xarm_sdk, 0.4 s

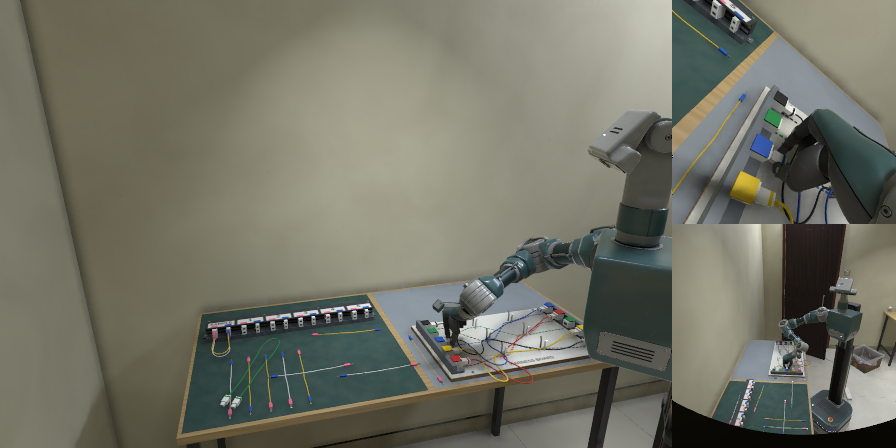R 446 -164 39, 2 -2 -100, 69 -72 3, 2, tips 14 35 124, 16 58 126, 7 45 63, -10 43 55, -22 42 51. Base. Camera 88 929 745, 55 -78 -29, -82 -57 -2
arm.set_servo_cartesian([446.5, -163.8, 38.7, 178.3, -0.3, 44.1])
arm.set_gripper_position(18)
arm.move_thumb(14.0, 34.6, 123.7)
arm.move_index(15.7, 58.1, 125.6)
arm.move_middle(6.7, 45.2, 63.1)
arm.move_ring(-10.2, 43.0, 55.4)
arm.move_little(-22.2, 42.2, 50.5)
base.move(0.0, 0.0, 0.0)

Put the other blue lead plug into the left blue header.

arm.set_servo_cartesian([440.9, -169.1, 38.4, 179.0, 0.0, 45.5])
arm.set_gripper_position(49)
arm.move_thumb(14.6, 31.6, 124.2)
arm.move_index(15.6, 59.6, 125.8)
arm.move_ring(-10.5, 42.4, 56.1)
arm.move_little(-21.6, 41.8, 50.8)
base.move(0.2, 0.1, 0.1)
